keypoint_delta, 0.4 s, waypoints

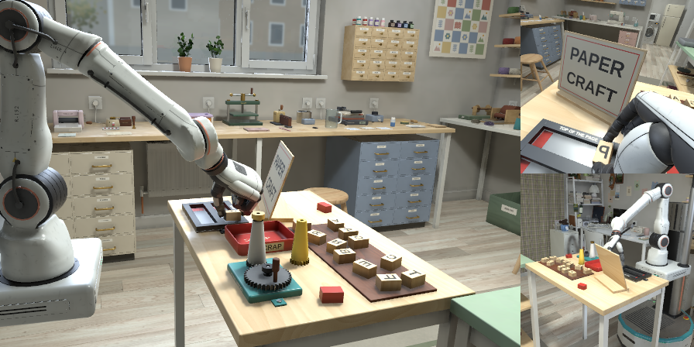R -62 390 1156, -17 89 43, 94 2 33, 20, tips 21 39 176, 21 95 177, 9 64 90, -14 60 80, -31 59 72. Camera 435, 1 24 97, 100 -3 0

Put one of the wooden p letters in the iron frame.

R494501495522502510494499500t502526493i504475493m500500500r500500500l501500500
